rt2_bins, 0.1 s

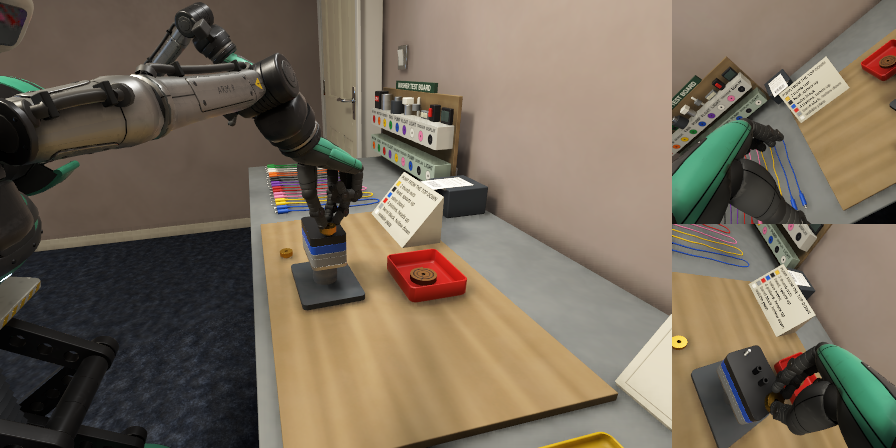R 568 -14 955, 2 0 -100, 82 58 1, 8, tips 15 35 124, 24 58 126, 6 59 125, -10 40 66, -22 39 59. L 488 325 1067, 0 0 -100, -100 0 0, 96, tips 15 12 123, 21 -106 124, 4 -106 125, -12 -107 122, -28 -104 102. Camera 472 -537 1165, 19 90 -39, 98 -22 -3

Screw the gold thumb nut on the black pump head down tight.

0 128 128 127 129 128 85 242 128 128 128 128 128 128 128 128 128 128 128 128 128 128 128 128 128 128 128 128 128 0 128 128 128 128 128 128 128 128 128 128 128 128 128 128 128
